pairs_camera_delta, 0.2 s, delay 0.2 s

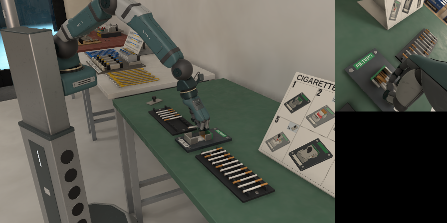R 117 62 1226, -4 69 72, 54 63 -57, 0, tips 18 37 106, 19 53 107, 6 44 69. Base. Camera 590, -6 -92 -38

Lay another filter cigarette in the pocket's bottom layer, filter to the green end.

position x=+11 y=+13 z=-17 rotation rx=+1.6 ry=+11.5 rz=+0.6 thumb thumb_x=+0 thumb_y=+1 thumb_z=+0 index index_x=+0 index_y=-2 index_z=-1 middle middle_x=+0 middle_y=+0 middle_z=+1
